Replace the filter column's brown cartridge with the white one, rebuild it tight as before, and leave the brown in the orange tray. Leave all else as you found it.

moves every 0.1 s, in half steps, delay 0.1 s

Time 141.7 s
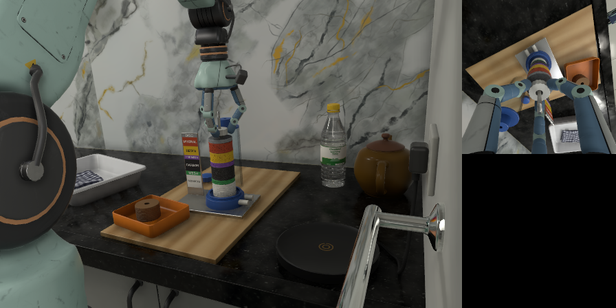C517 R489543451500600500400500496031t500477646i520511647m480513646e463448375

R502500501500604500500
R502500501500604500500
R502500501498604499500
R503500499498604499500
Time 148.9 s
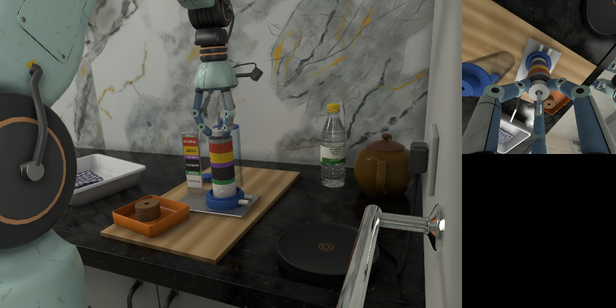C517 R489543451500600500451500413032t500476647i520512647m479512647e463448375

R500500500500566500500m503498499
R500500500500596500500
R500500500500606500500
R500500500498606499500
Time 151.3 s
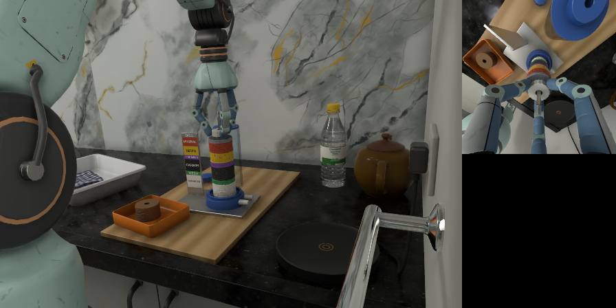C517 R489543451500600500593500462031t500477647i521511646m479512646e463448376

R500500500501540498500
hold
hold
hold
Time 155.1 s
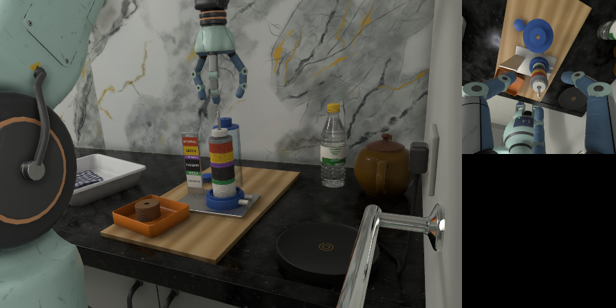C517 R490524462500600500586500449083t500450647i543525647m458525647e464452380

R505506556502410501500
R504514553502410501500
R504522549502410501500
R504534541502412501500
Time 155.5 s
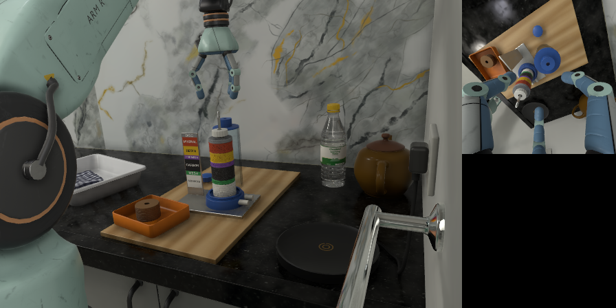C517 R491525474500600500599500516083t500450647i543525647m458525647e466465391

R503542532500412500500
R501542519500424500500
R500536507502438501500
R501520503502464501500
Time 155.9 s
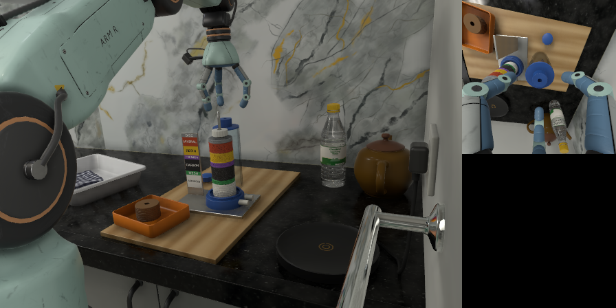C517 R491534481500600500570500571083t500450647i543525647m458525647e468475398

hold
R500502500
hold
hold
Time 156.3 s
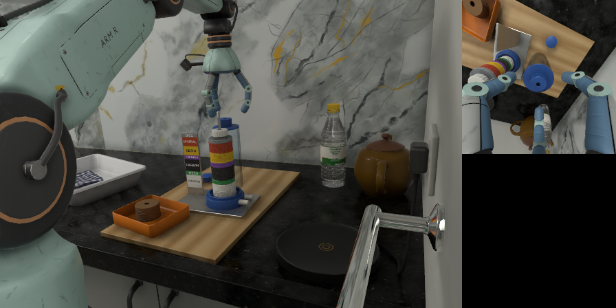C517 R491536482500600500558500582083t500450647i543525647m458525647e468475398

hold
hold
R499512497
R499528497
R498548499
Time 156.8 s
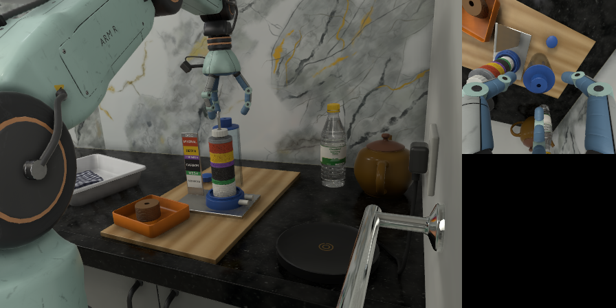C517 R491538481500600500558500581083t500450647i543525647m458525647e468475398

R498564499
R500568500
R500566500
R500552500500500500500
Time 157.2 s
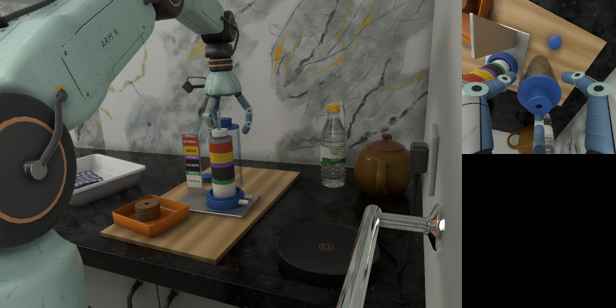C517 R491552481500600500558500581083t500450647i543525647m458525647e468476398

R501534498
R501516498
R500504500
hold
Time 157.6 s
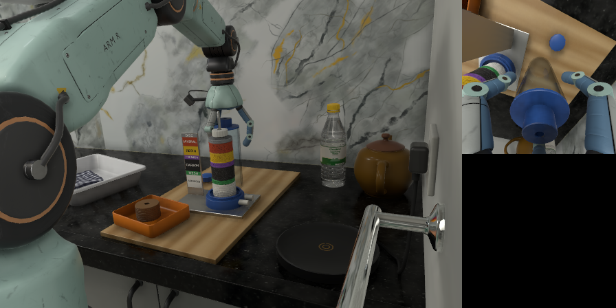C517 R491558481500600500558500581083t500450647i543525647m458525647e468478399

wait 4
Rt500505500i496498500m504497500
hold
Rt500505500i496498500m504497500
Rt500505500i496498500m504497500
Rt500505500i496497500m505498500
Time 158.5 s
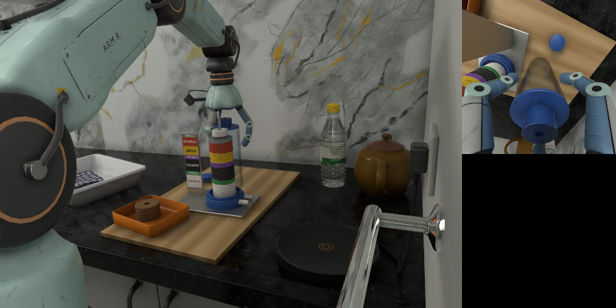C517 R491558481500600500558500581075t500455647i540523647m461522647e468478399

Rt500505500i496497500m505498500
Rt500505500i496497500m505498500
Rt500505500i495498500m500500499
Rt500503499i496499499m503498499
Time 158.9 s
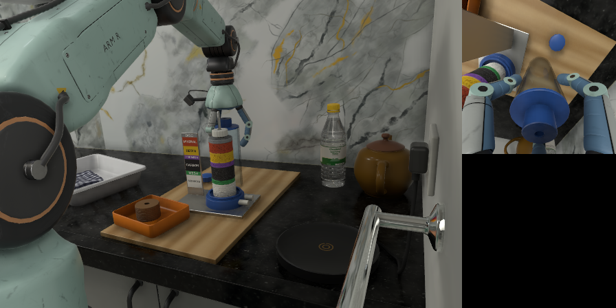C517 R491558481500600500558500581066t500460647i537520647m465521647e468478399

Rt500507498i490495497m510494497
Rt500512496i484490495m518489495
Rt500513497i483489495m520489495
R500492500t500513497m519490495
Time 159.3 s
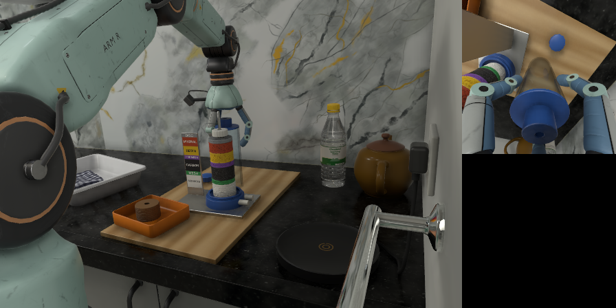C517 R491558481500600500558500581063t500462646i535520646m465520646e468478399

R500478500m518490495
R499456497500494500500i482491495m517490495
R499436490500488500500
R499416481500482500500
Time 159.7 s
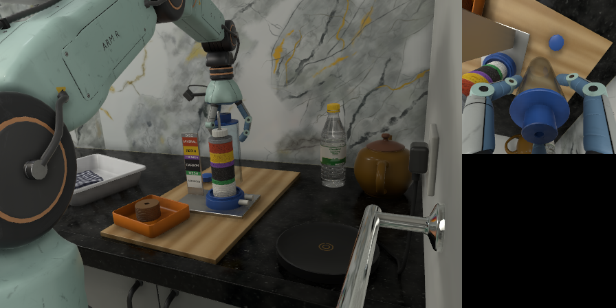C517 R491553481500600500557500582062t500462646i535519646m466520646e468477399

R498402471500476500500
R500394465500474500500
R498392464500474500500
R498394464500474500500
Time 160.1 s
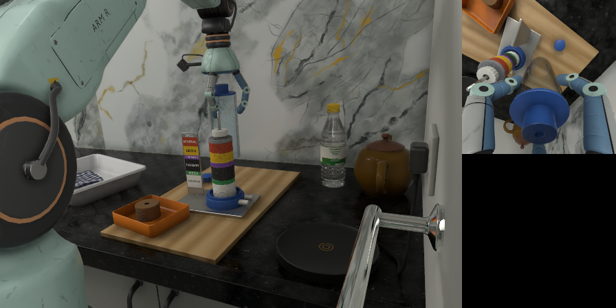C517 R491533475500600501542499591062t500462646i535519646m466520646e466465392

R498394464500474500500
R500402465500476500500
R499414469498478499500
R498434476498482499500
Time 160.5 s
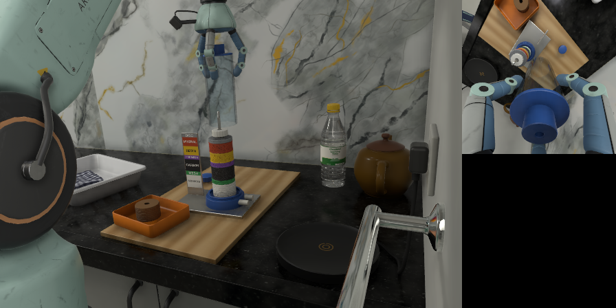C517 R490510467500600501524499597062t500462646i535519646m466520646e465456384

R498454483500488500500
R499472490500494500500
R500488496
hold
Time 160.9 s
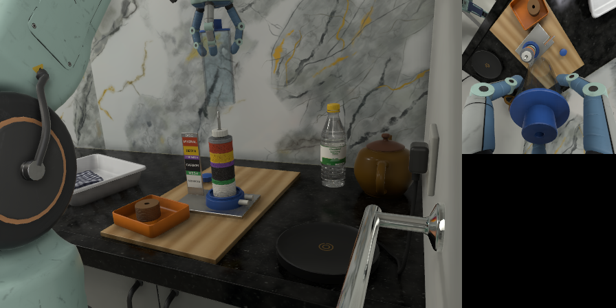C517 R490499463501600501514499599062t500462646i535519646m466520646e464453381

hold
hold
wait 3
R499500486
R497500468
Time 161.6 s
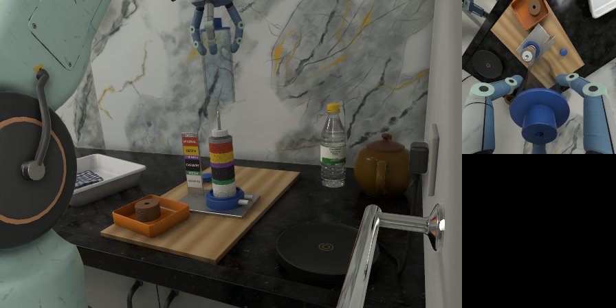C517 R490499463501600501514499599062t500462646i535520646m466520646e464452380

R497502450498500499500i482492495
R495508444
R496528459
R497552477
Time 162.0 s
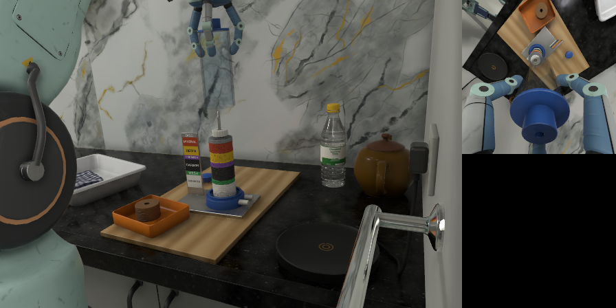C517 R489500453501600500514499599062t500462646i535520646m466520646e462445371

R498574492
R499586497
R501590498
R498592499
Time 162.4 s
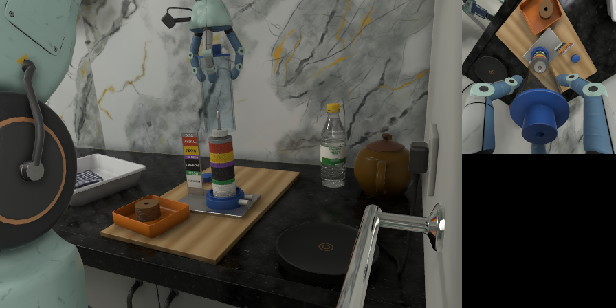C517 R489515450501600500514500599062t500462646i535520646m466520646e461443369

R498586499
R500578500
R500560500m518491495
R500540500
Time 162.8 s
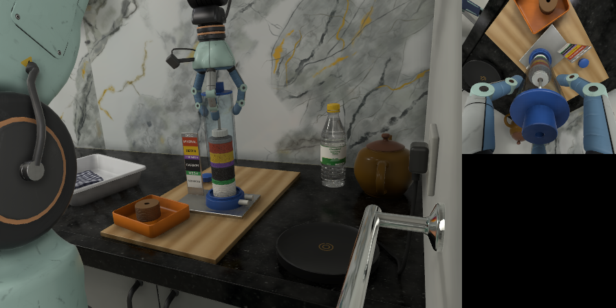C517 R489535451501600500514500599062t500462646i535520646m466520646e462445373

R499520497
hold
hold
hold
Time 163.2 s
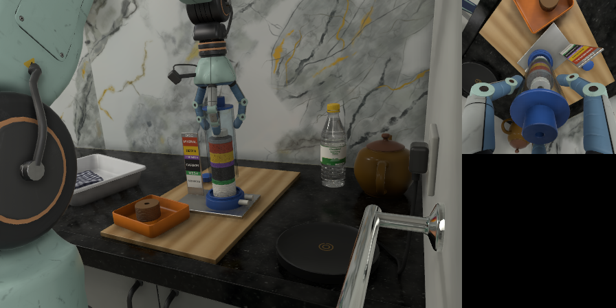C517 R489540450501600500514500599062t500462646i535520646m466520646e462447374

hold
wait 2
R501510503
R501522503
R500528500
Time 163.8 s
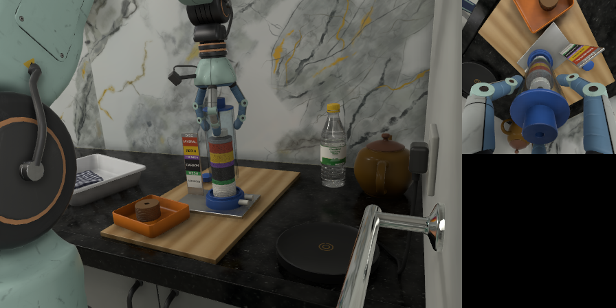C517 R489542451501600500514500599062t500462646i535520646m466520646e462447374

R498526499
R500516500
hold
hold
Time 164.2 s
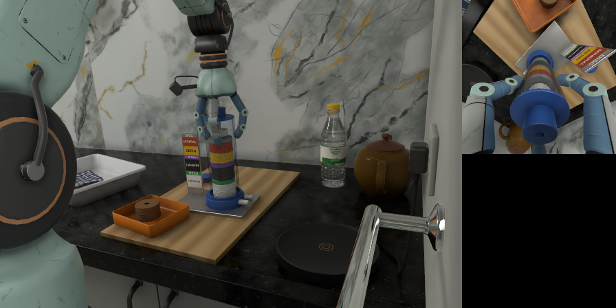C517 R489547451501600500514500599062t500462646i535520646m466520646e463448376

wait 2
R500506500
R500514500
R500518500
R500516500
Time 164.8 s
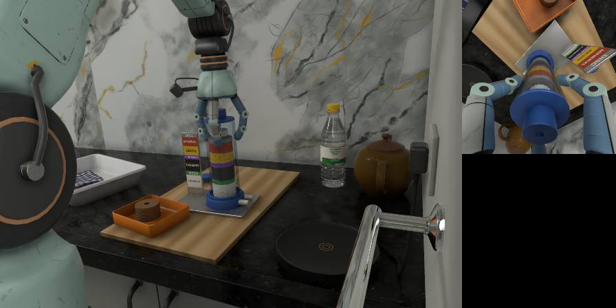C517 R489549451501600500514500599062t500462646i535520646m466520646e463449377

R500510500
hold
hold
hold
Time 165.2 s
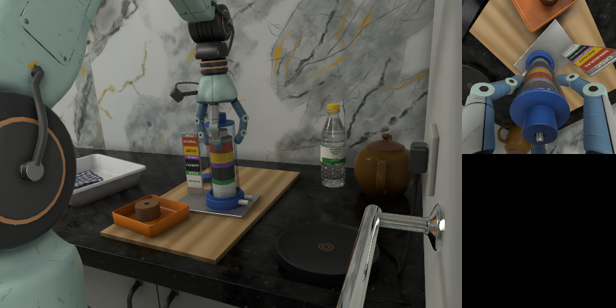C517 R489550451501600500514499599062t500462646i535520646m466520646e463449377

hold
R500500500
R500496500
R500496500
hold
R498502499
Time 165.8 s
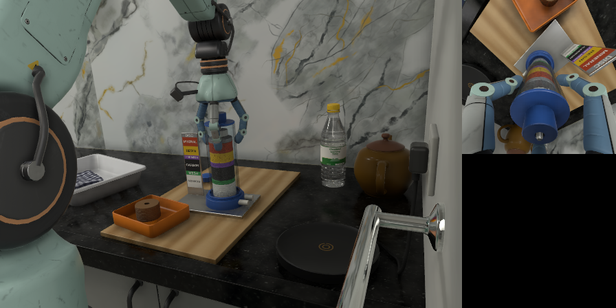C517 R489549451501600500514500599062t500462646i535520646m466520646e463449377

R498506499
R500506500
hold
hold
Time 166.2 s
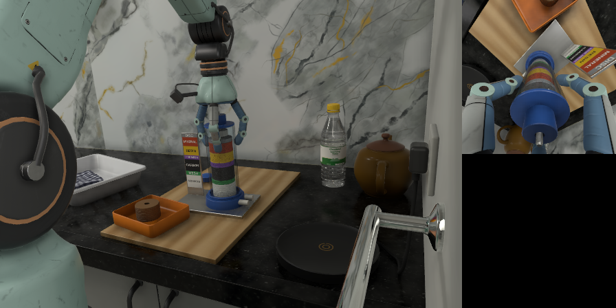C517 R489551451501600500514500599062t500462646i535520646m466520646e463449377

hold
hold
R500502500
R501506498
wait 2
Ri481492495m519492494
